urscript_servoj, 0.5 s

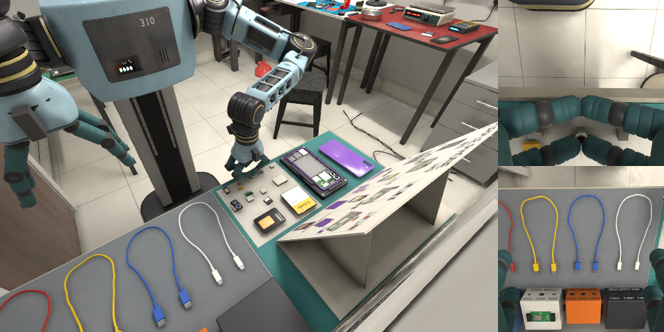R joints 122 46 -102 98 -67 98 141, 463 -199 1046, 0 0 -100, 0 100 0, 112, tips 19 -66 131, 19 66 131, -19 66 131, -19 -66 131. L joints 60 44 -79 114 -112 90 158, 391 134 768, -4 0 -100, 0 100 0, 0, tips 19 6 109, 19 -7 109, -19 -8 110, -19 8 110. Torso joints 622. Base. Camera 809 -123 1297, -59 37 -71, 56 83 -3
servoj([2.1234, 0.8060, -1.7858, 1.7085, -1.1710, 1.7079, 2.4600]) # right
rq_move(0) # right
set_thumb([0.019, -0.066, 0.131]) # right
set_index([0.019, 0.066, 0.131]) # right
set_middle([-0.019, 0.066, 0.131]) # right
set_ring([-0.019, -0.066, 0.131]) # right
servoj([1.0386, 0.7677, -1.3767, 1.9903, -1.9565, 1.5683, 2.7620]) # left
rq_move(255) # left
set_thumb([0.019, 0.006, 0.109]) # left
set_index([0.019, -0.007, 0.109]) # left
set_middle([-0.019, -0.008, 0.110]) # left
set_ring([-0.019, 0.008, 0.110]) # left
set_torso([0.622])
set_base([0.000, 0.000, 0.0000])

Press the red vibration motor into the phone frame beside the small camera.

servoj([1.0919, 0.8852, -1.3034, 1.9325, -1.8565, 1.5909, 2.5729]) # left
set_thumb([0.019, 0.005, 0.108]) # left
set_index([0.019, -0.006, 0.108]) # left
set_middle([-0.019, -0.003, 0.108]) # left
set_ring([-0.019, 0.004, 0.108]) # left
set_base([0.000, 0.000, 0.0002])
